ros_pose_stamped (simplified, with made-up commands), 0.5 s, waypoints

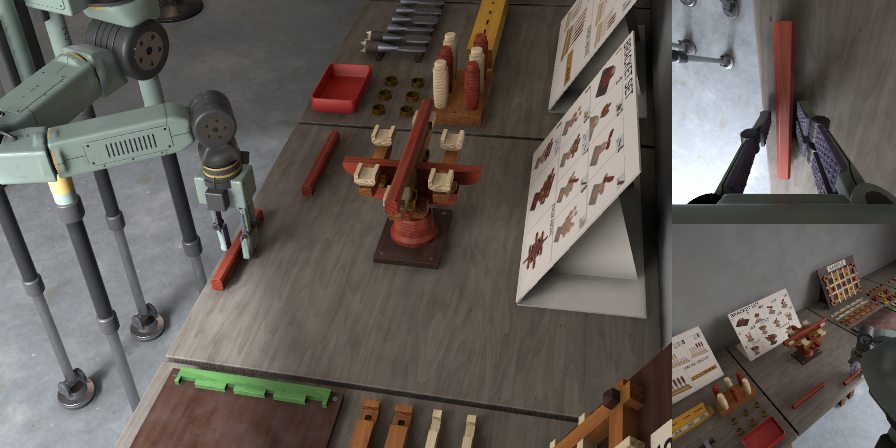R 516 -122 27, 0 1 -100, 96 28 0, 33. Base. Camera 1338 -964 939, -46 64 -61, 84 53 -8
pose: {position: {x: 0.5164, y: -0.1218, z: 0.0266}, orientation: {x: -0.602, y: -0.798, z: -0.002, w: 0.003}}
gripper: {position: 0.0328}
base: {forward: 0.0000, left: 0.0000, turn_left: 0.000}

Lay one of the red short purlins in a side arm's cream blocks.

pose: {position: {x: 0.5165, y: -0.1222, z: 0.0259}, orientation: {x: -0.602, y: -0.798, z: -0.002, w: 0.002}}
gripper: {position: 0.0000}
base: {forward: 0.0001, left: -0.0001, turn_left: 0.000}
